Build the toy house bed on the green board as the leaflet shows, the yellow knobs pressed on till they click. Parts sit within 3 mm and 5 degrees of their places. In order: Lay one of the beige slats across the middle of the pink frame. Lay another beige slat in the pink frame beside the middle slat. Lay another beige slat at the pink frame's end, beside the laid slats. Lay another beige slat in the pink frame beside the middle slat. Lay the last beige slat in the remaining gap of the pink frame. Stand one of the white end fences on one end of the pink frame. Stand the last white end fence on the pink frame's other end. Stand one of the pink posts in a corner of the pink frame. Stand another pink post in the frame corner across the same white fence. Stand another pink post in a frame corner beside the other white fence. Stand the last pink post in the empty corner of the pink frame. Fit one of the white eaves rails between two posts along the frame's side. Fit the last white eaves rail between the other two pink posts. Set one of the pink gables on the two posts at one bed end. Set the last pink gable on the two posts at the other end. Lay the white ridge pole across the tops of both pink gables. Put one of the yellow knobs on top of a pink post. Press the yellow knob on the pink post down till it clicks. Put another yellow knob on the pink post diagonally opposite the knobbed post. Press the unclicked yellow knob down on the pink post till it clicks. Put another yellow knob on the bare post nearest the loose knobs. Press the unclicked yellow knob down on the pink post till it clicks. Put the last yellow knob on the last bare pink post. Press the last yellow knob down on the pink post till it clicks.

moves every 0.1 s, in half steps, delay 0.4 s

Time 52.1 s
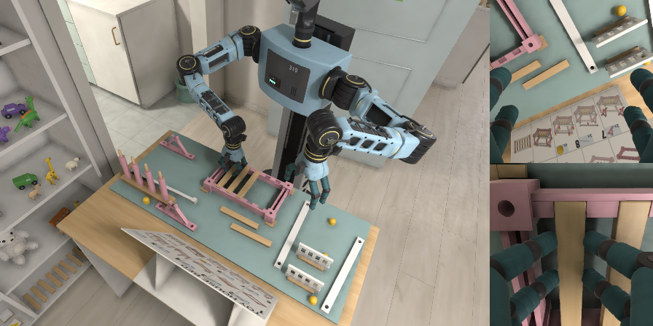C548 R497727447501600499587499450021t519481630i519518631m481518631r481481630e452654508 L545668376500600500543500409089t519552631i519447631m481447631r481553631e616634395

Rt500499500m500503500 L436642501498578502500t500488500i500511500m500511500r500489500e443538488
R500496504t500498501r500498500 L438642501498576502500t500488500i500512500m500512500r500488500e440538491
R496472506 L444636500498568502500t500490500i500512500m500512500r500488500
R489444512m500501500 L454630502498558502500t500495500i500510500m500510500r500493500
R469418527500502500500e473452531 L468614501498540502500t500497500i500505500m500505500r500494500
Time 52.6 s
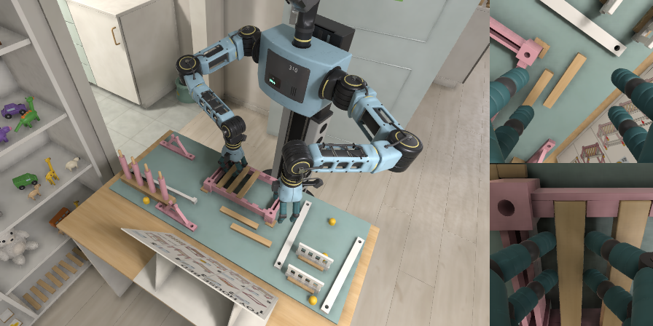C548 R497727447501600499587499450023t519480630i519520631m481519631r481480630e452654508 L534692375500600501497501400058t519536631i519461631m481461631r481539631e607642392

R446408546e462448558 L482596503498524502500t500496499i500504499m500504499r500495499
R423406563502504500500e455448584 L492562504t500491498i500512497m500512497r500487497
R407408576502504500500e456450604 Lt500499500i500502500m500502500r500498500
R397408584502506500500 L500508502498502502500
R396408588
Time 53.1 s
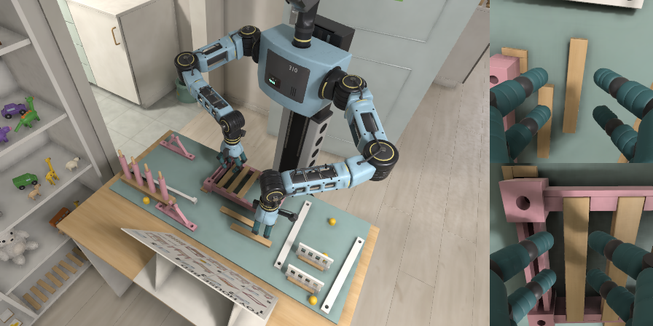C548 R492716450501600499586499449027t519478631i519521631m481521631r481478631e448648512 L524721374501600501456502410034t519524631i519474631m481474631r481526631e597650392

R394408589502506502500 Lt500502500
R394408589
R394408589502506502500 Lt500501500i500499500m500499500
R394408589
R392408589502506500500e516476599
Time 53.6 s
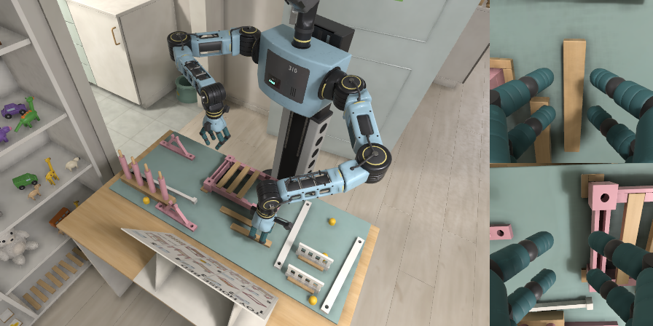C548 R474699464501600498585498447027t519478631i519521631m481521631r481478631e441639537 L524725374500600501454501411029t519523631i519477631m481477631r481523631e596652392

R392408589504506500500e520476587
R394408589504506502500
R396410586502506502500
R403414580 L502500502
R413426574502504502500
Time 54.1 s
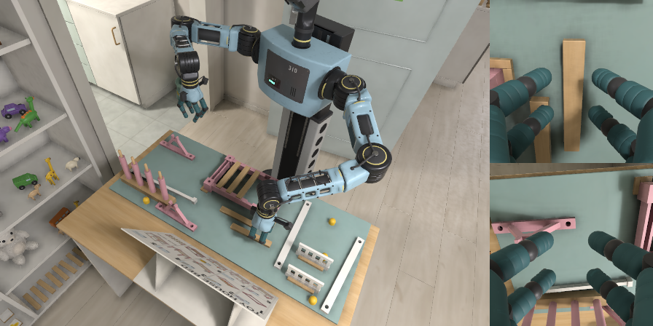C548 R450679483501600498583498444027t519478631i519521631m481521631r481478631e442633560 L523725374500600501454500411031t519524631i519476631m481476631r481523631e596651392

R427448563
R442468550502504502500
R463486534
hold
R494498506
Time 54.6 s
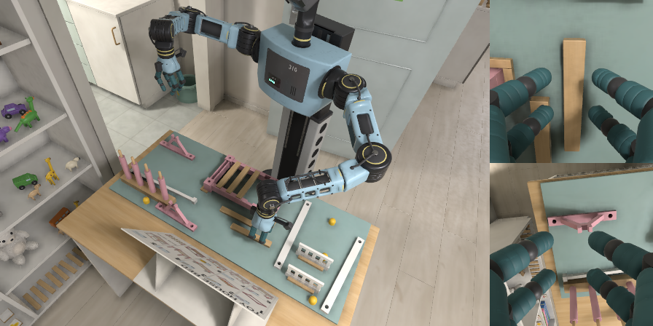C548 R430662499501600499581499441027t519478631i519521631m481521631r481478631e446631570 L524725375500600501454500411031t519524631i519476631m481476631r481523631e596651392

hold
hold
hold
hold
hold
